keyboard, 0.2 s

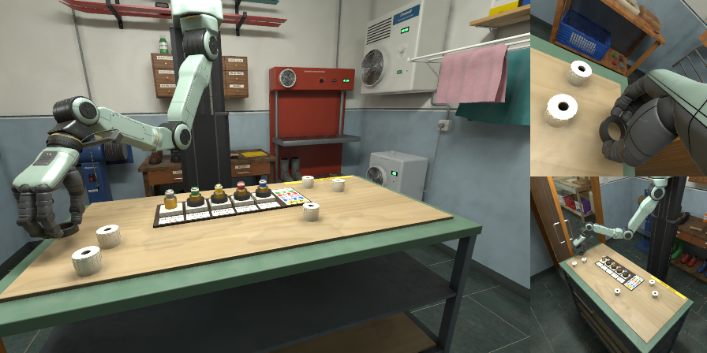R -438 237 488, 0 100 -1, -7 0 -100, 42, tips 20 24 149, 30 84 150, 8 86 150, -13 49 73. Base. Camera 300, 0 27 96, 100 2 0

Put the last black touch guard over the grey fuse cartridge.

> d17 r34 w17 x15 ring 0 1 -1
